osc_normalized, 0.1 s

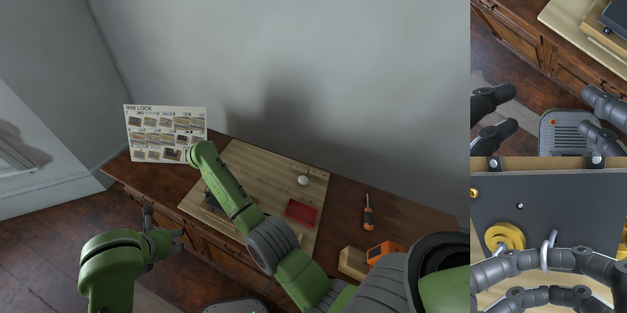R 517 -31 1056, 7 -30 -95, 58 78 -21, 0, tips 18 -7 131, 18 3 129, -18 5 131, -18 -6 130. L 312 171 1151, 42 0 -91, 0 -100 0, 58, tips 18 37 147, 18 -37 147, -18 -37 147, -18 37 147. Base. Camera 111 -8 1694, 68 -8 -73, -12 -99 0

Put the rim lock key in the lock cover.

[0.000, 0.000, 0.000, 0.000, 0.000, 0.000, 1.00, 0.000, 0.000, 0.000, 0.000, 0.000, 0.000, 0.000, 0.000, 0.000, 0.000, 0.000, 0.000, 0.000, 0.000, 0.000, 0.000, 0.000, 0.000, 0.08, 0.000, 0.000, 0.000, 0.000, 0.000, 0.000, 0.000, 0.000, 0.000, 0.000, 0.000, 0.000, 0.000, 0.000, 0.000]
